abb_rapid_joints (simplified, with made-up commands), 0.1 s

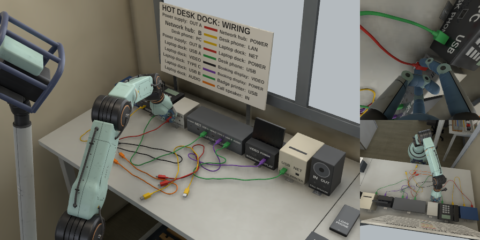R joints -24 26 72 -14 47 33, 638 235 43, 38 6 -92, 92 -7 38, 18, tips 0 28 102, 12 0 147, -11 1 146. Torso joints 41. Base. Camera -495 -911 1179, 59 56 -58, 65 -75 -7
MoveAbsJ [-23.6,26.5,72.3,-14.4,46.8,32.9], v10, fine, tool0;
g_MoveTo 18.5;
Set_thumb [0.0,28.5,102.2];
Set_index [11.8,0.2,147.1];
Set_middle [-11.3,1.3,146.4];
Set_torso [41.4];
Set_base [0.0,0.0,0.0];

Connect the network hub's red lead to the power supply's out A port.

MoveAbsJ [-25.2,27.8,70.1,-19.6,49.9,35.9], v300, fine, tool0;
g_MoveTo 15.6;
Set_thumb [0.0,28.8,102.7];
Set_index [-9.6,1.0,137.1];
Set_middle [8.5,3.4,138.1];
